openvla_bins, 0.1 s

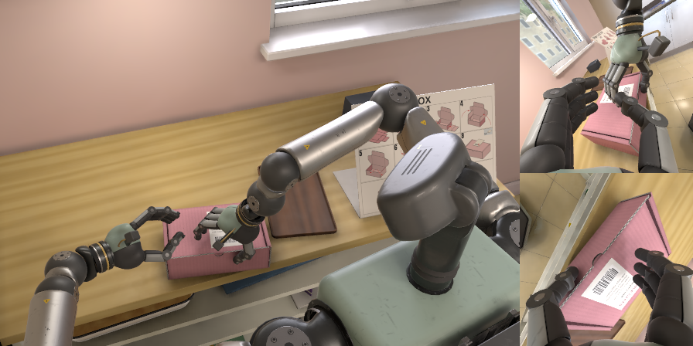R -89 163 1275, -44 49 75, -75 -67 0, 84, tips 0 -52 145, 23 49 146, 0 50 147, -23 49 147. L -186 117 1179, 79 -30 54, 42 90 -10, 24, tips 0 22 145, 23 -20 147, 0 -20 147, -23 -20 147. Base. Camera 1920, 3 -75 -67

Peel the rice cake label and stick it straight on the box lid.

127 126 129 128 128 128 168 128 128 128 128 128 128 128 128 128 128 128 128 128 128 128 128 128 128 49 128 128 128 128 128 128 128 128 128 128 128 128 128 128 128
